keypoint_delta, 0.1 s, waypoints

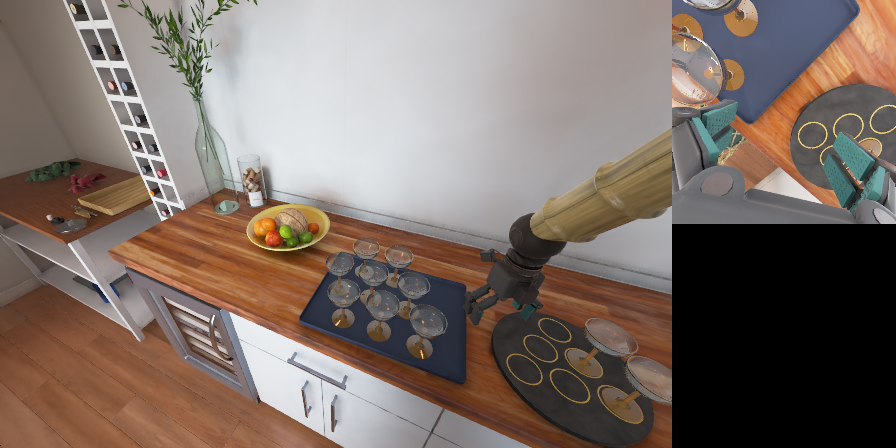R 377 522 393, 1 100 0, 100 -1 9, 112. Base. Camera 695, 0 56 83, 100 0 0

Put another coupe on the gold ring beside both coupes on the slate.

R472500505498499491496501507 B500500500
